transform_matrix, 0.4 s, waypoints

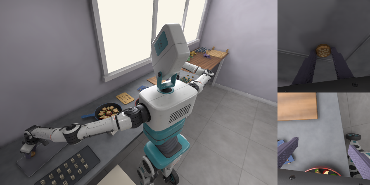R 389 -423 1038, 1 0 -100, -99 13 -1, 128. L 428 838 881, 25 40 -88, -84 54 0, 39. Base. Camera -372 480 1718, 69 -45 -57, -55 -84 0
right matrix: -0.129 -0.992 0.008 0.389 -0.992 0.129 0.001 -0.423 -0.002 -0.008 -1.000 1.038; gripper: 0.128
left matrix: -0.476 -0.843 0.250 0.428 -0.744 0.537 0.398 0.838 -0.470 0.003 -0.883 0.881; gripper: 0.039
base: 0.000 0.000 0.000

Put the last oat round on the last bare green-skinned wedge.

left matrix: -0.476 -0.843 0.249 0.429 -0.743 0.537 0.399 0.838 -0.470 0.005 -0.883 0.891; gripper: 0.035
